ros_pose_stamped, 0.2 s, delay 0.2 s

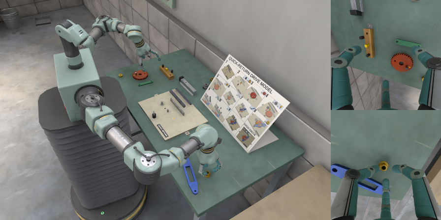R 467 -506 39, 12 -8 -99, -5 -100 7, 35, tips 0 -25 147, 22 13 146, -22 13 147. L 451 289 136, 33 6 -94, -71 -64 -29, 122, tips 0 69 146, 60 -34 147, -60 -34 147. Base. Camera 55 -1043 1057, 25 67 -70, 93 -36 -1
right_pose: {position: {x: 0.4668, y: -0.5056, z: 0.0387}, orientation: {x: 0.997, y: -0.023, z: 0.061, w: 0.038}}
right_gripper: {position: 0.0347}
right_thumb: {thumb_x: 0.0000, thumb_y: -0.0255, thumb_z: 0.1466}
right_index: {index_x: 0.0222, index_y: 0.0127, index_z: 0.1464}
right_middle: {middle_x: -0.0217, middle_y: 0.0126, middle_z: 0.1467}
left_pose: {position: {x: 0.4509, y: 0.2886, z: 0.1356}, orientation: {x: -0.895, y: 0.413, z: -0.138, w: 0.097}}
left_gripper: {position: 0.1222}
left_thumb: {thumb_x: 0.0000, thumb_y: 0.0694, thumb_z: 0.1465}
left_index: {index_x: 0.0599, index_y: -0.0343, index_z: 0.1468}
left_middle: {middle_x: -0.0599, middle_y: -0.0343, middle_z: 0.1469}
base: {forward: 0.0000, left: 0.0000, turn_left: 0.000}

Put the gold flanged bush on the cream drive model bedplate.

right_pose: {position: {x: 0.4667, y: -0.5033, z: 0.0118}, orientation: {x: 0.997, y: -0.028, z: 0.060, w: 0.038}}
right_gripper: {position: 0.0349}
right_index: {index_x: 0.0225, index_y: 0.0123, index_z: 0.1464}
right_middle: {middle_x: -0.0216, middle_y: 0.0124, middle_z: 0.1466}
left_pose: {position: {x: 0.4510, y: 0.2885, z: 0.1356}, orientation: {x: -0.895, y: 0.413, z: -0.138, w: 0.097}}
left_gripper: {position: 0.1229}
left_thumb: {thumb_x: 0.0000, thumb_y: 0.0697, thumb_z: 0.1464}
left_index: {index_x: 0.0603, index_y: -0.0344, index_z: 0.1468}
left_middle: {middle_x: -0.0603, middle_y: -0.0344, middle_z: 0.1468}
